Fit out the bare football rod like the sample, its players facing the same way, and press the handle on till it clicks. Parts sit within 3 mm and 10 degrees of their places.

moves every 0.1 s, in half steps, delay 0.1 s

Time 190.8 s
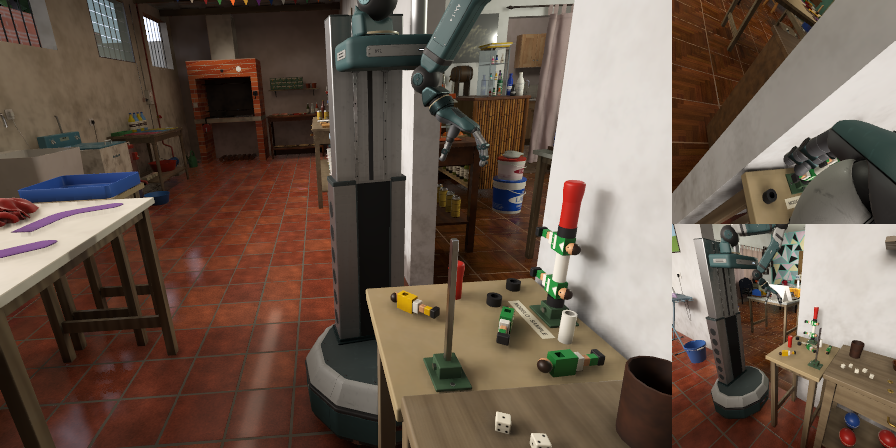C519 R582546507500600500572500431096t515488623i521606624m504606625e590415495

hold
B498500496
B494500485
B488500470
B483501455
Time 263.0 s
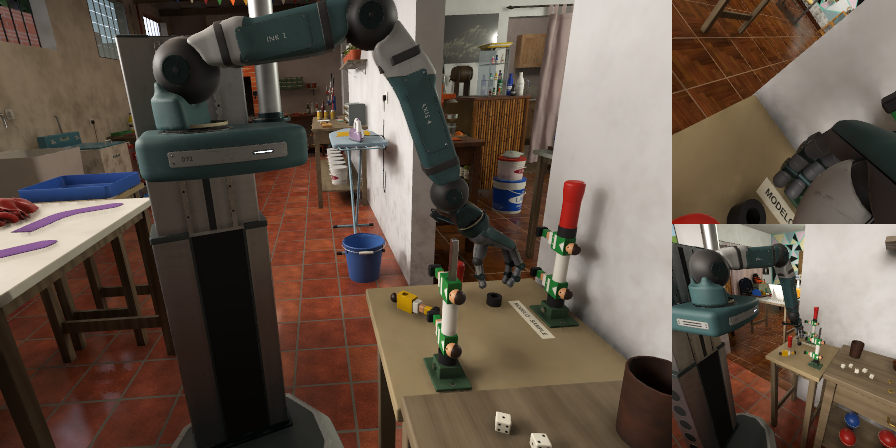C519 R584605439502599486598500518042t515518624i521575626m504576625e516473438

R498540501
R500526500
R500514500
hold
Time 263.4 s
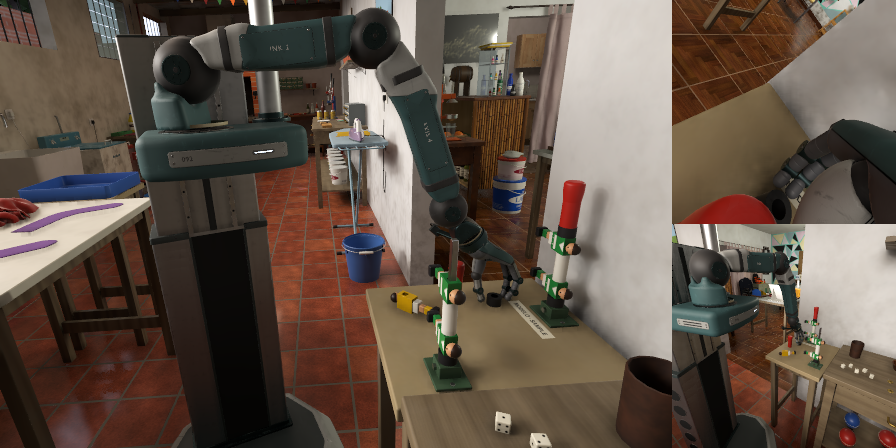C519 R584611439502599486598500518042t515518624i521575626m504576625e517479438

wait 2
Rt500505500i500494500m500495500
hold
Rt500505500i500494500m500495500
Rt500504500i500494500m500495500
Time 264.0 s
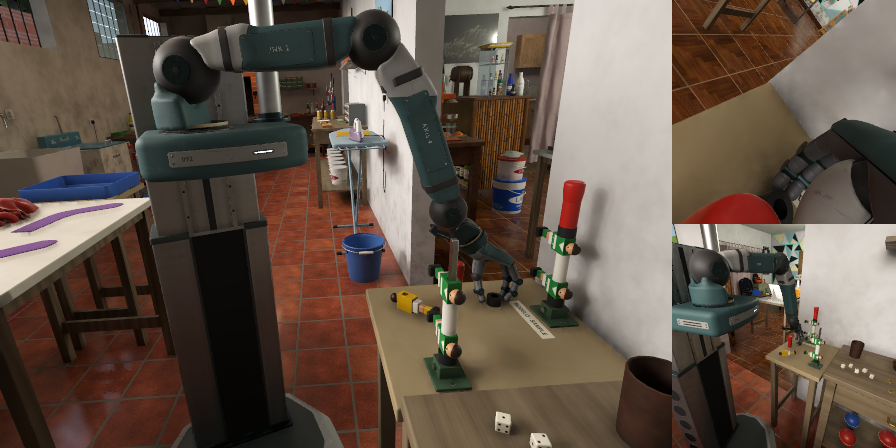C519 R584611440503599486598500518034t515522624i521570626m504572625e517479438

Rt500504500i500494500m500495500
Rt500504500i500494500m500495500
Rt500499500i500499500m500495500
Rt500499500m500494500
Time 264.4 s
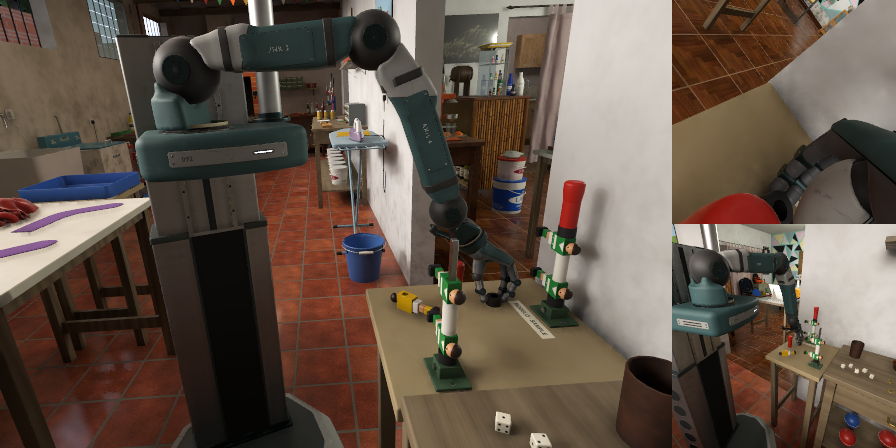C519 R584611440503599486598500518027t515524625i521566626m504566626e517479438

Rt501505499i500495499m500499499
Rt501514497i500490497m501498498
Rt501516496
Rt501516496i500490497m501497499
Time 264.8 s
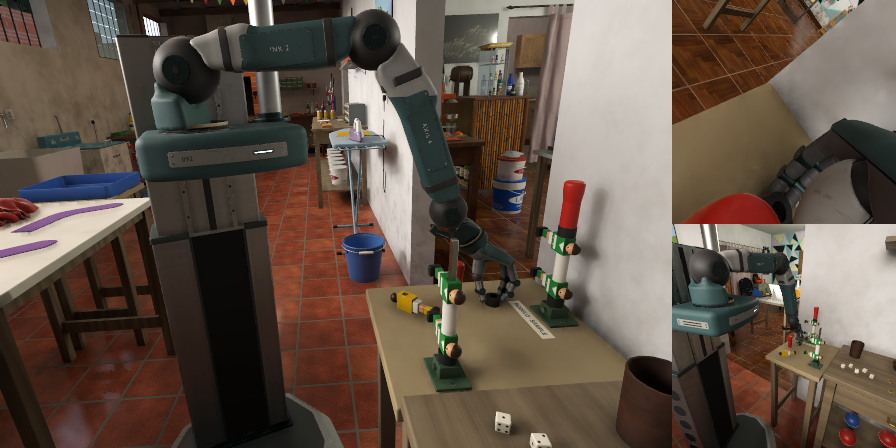C519 R583611440503599486598500518025t515525624i521564626m504565625e517479438

R498488501t502516496i499489497m500496499
R498468501
R495448494i499489497
R483432484500502500500
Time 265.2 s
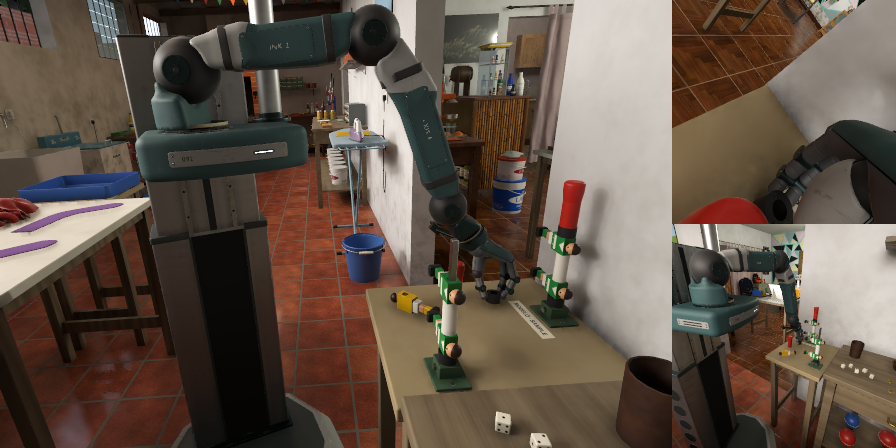C519 R583607440503599486598500518024t515526624i521564626m504565625e516472437

R469424473500506500500t502516496i500488496
R456424462500508500500t502517496i500487496m500495498
R449428456501510502500t502519495i499486496
R445430454501510502500t502522494i499485495m500494498
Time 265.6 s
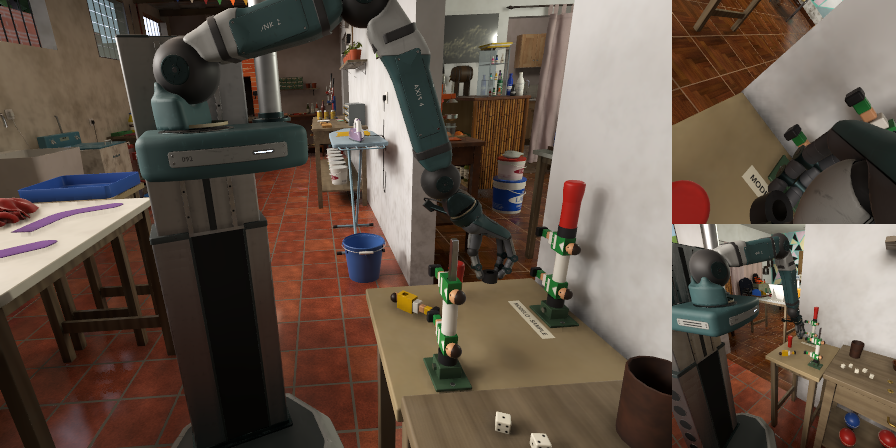C519 R576590433503599486599499514024t515525624i522564626m504564625e511455433

R444432452498510501500
R446432451498510501500
R446432451501512502500t503521494
R446430451501512502500
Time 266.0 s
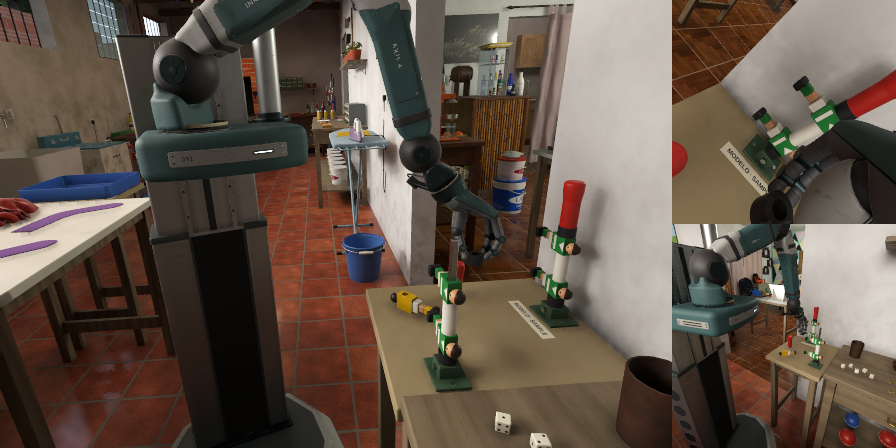C519 R564575423502599486600499506023t515526624i521564626m504564625e502438428

R446430451498512501500
R447432448498512501500
R449434443501514502500
R454438436501516502500
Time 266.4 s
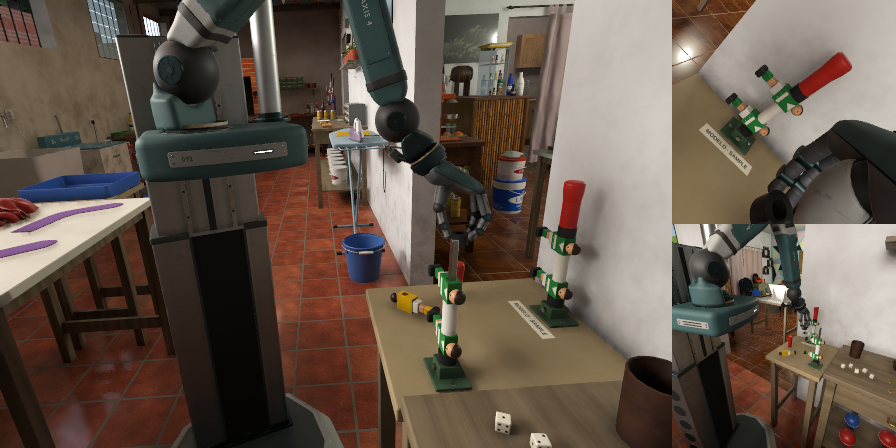C519 R552560413500599486600499497023t515526624i521564626m504564625e488424424

R461442428500518500500
R468448420500520500500
R478456417501520502500
R486468420499518503500
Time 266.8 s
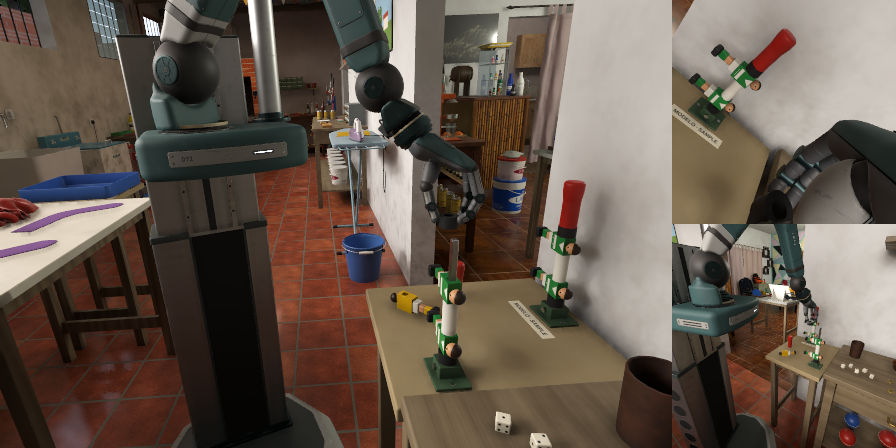C519 R544548398498599487598499482023t515526624i521564626m504564625e477417420

R493480434498514501500
R498486452500510500500
R499492471
hold
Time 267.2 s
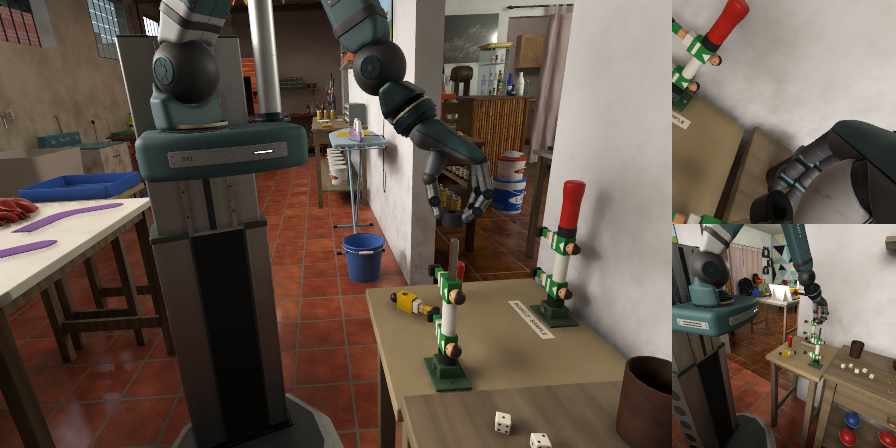C519 R543543385496599487596500473023t515526624i521564626m504564625e474416417

R499500494
R499500498500500500500
hold
R500504500501502497500
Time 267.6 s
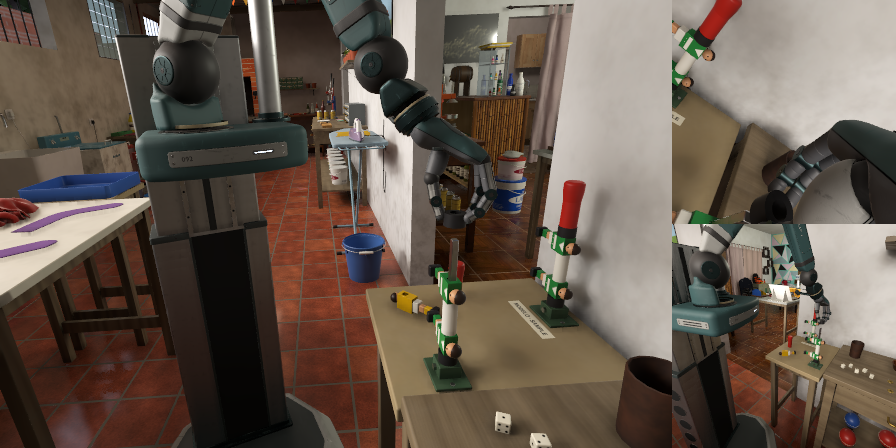C519 R543543384496599487596500473023t515526624i521564626m504564625e474416417

R501512497504508496500
R501518497506510495500
R502522499504510494500
R500524500503506496500
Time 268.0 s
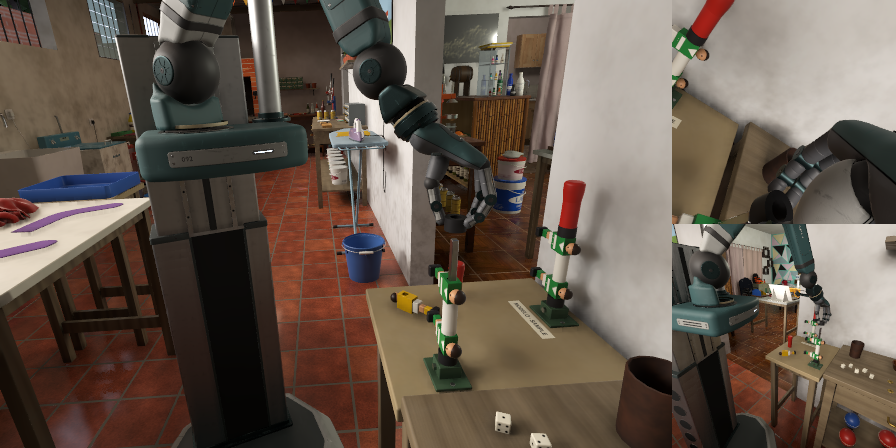C519 R543546384498599490594498467023t515526624i521564626m504564625e477418415

R500524500
R500518500
hold
hold
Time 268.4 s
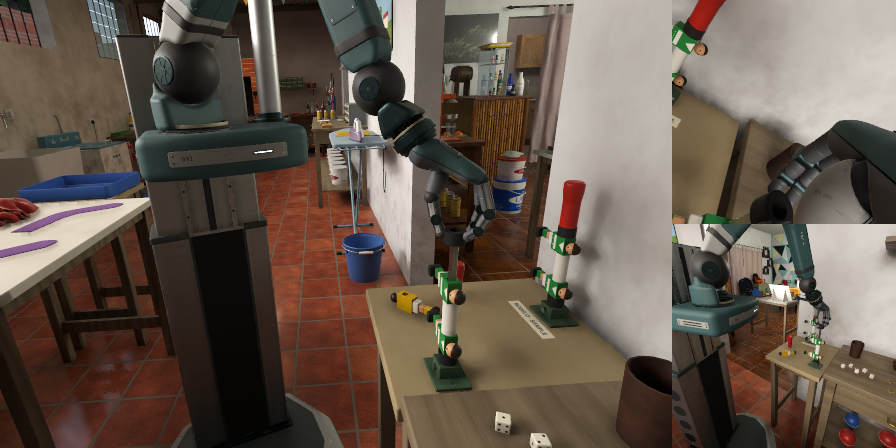C519 R543551384499600491594498466023t515526624i521564626m504564625e479420414

hold
R500522500
R500546500
R500558500
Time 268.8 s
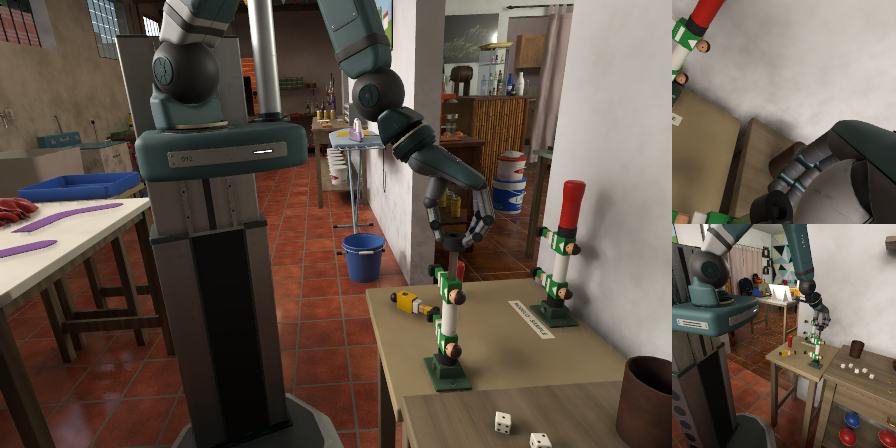C519 R543556384499600491594498466023t515526624i521564626m504564625e483423412

R500558500
R498544501
R500528500
R500514500
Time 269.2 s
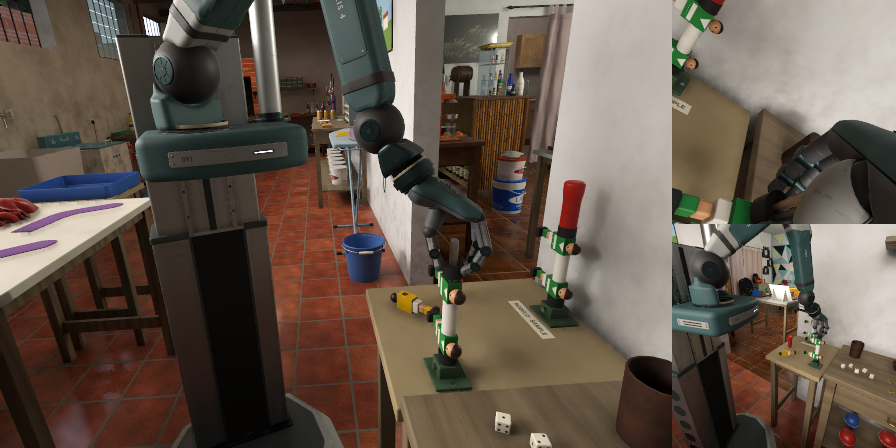C519 R543565384499600491594498466023t515526624i521564626m504564625e489430409

hold
hold
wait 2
Rt502511497i499492497m500497499
Rt501500500i500499500m500499500
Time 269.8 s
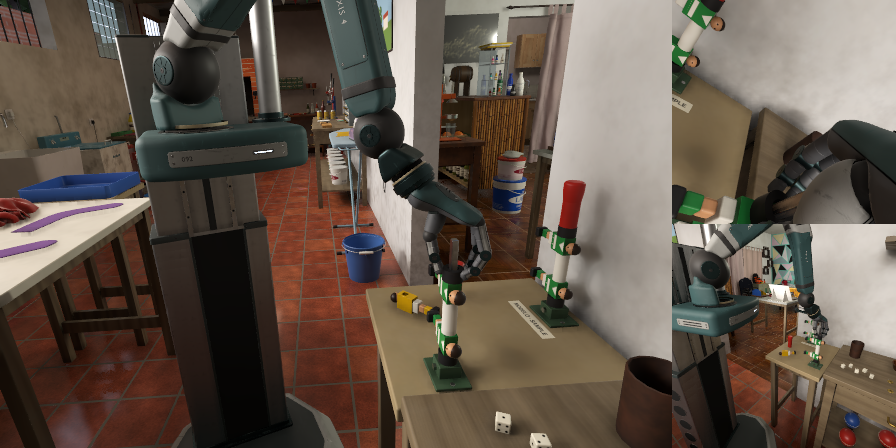C519 R543566384499600491594498466023t515526624i521564626m504564625e489431409

Rt500498500i500502500m500502500
Rt500496500i500504500m500505500
Rt500491500i500513500m500512500
Rt500488500i500515499m500513500
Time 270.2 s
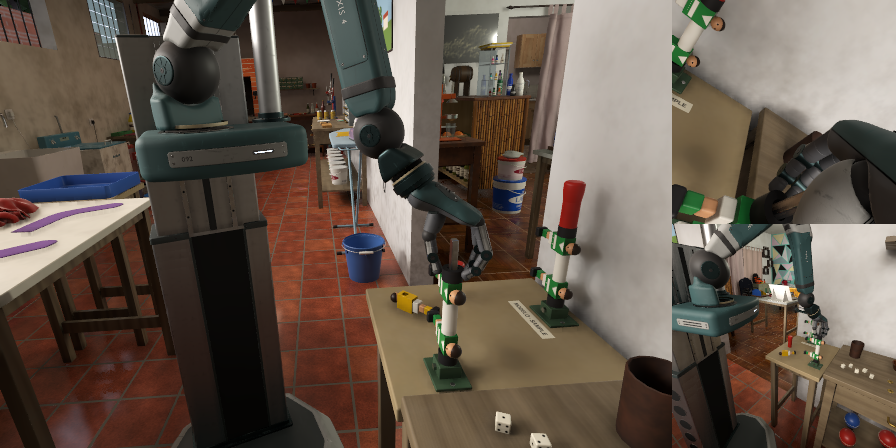C519 R543566384499600491594498466033t515521624i521569626m504569625e489431409

Rt500493500i500510500
Rt500498500
Ri500499500m501501500
hold
R501496511500498500500
